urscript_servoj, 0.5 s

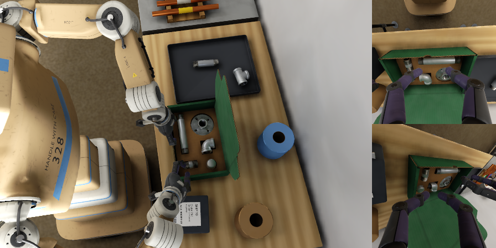R joints 47 38 -43 110 -71 -22 36, 433 -124 137, 34 58 -74, -25 82 52, 16, tips 0 -17 146, 0 16 146. L joints 102 -9 -111 82 -69 2 91, 412 20 127, 20 -1 -98, 1 100 0, 48, tips 0 32 146, 0 -32 146. Torso joints 527. Base. Camera 393 -334 1181, 6 33 -94, 99 -15 1
servoj([0.8234, 0.6658, -0.7559, 1.9252, -1.2344, -0.3798, 0.6334]) # right
rq_move(222) # right
set_thumb([0.000, -0.017, 0.146]) # right
set_index([0.000, 0.016, 0.146]) # right
servoj([1.7889, -0.1529, -1.9287, 1.4381, -1.2094, 0.0393, 1.5914]) # left
rq_move(158) # left
set_thumb([0.000, 0.032, 0.146]) # left
set_index([0.000, -0.032, 0.146]) # left
set_torso([0.527])
set_base([0.000, 0.000, 0.0000])

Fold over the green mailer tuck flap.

servoj([1.1399, 0.9275, -0.8235, 1.9840, -1.2318, 0.0292, 0.2456]) # right
rq_move(199) # right
set_thumb([0.000, -0.022, 0.146]) # right
set_index([0.000, 0.022, 0.146]) # right
servoj([1.8832, 0.5007, -2.0019, 1.9090, -0.8279, -0.0893, 0.8883]) # left
rq_move(206) # left
set_thumb([0.000, 0.019, 0.144]) # left
set_index([0.000, -0.014, 0.143]) # left
set_base([0.000, 0.000, 0.0002])
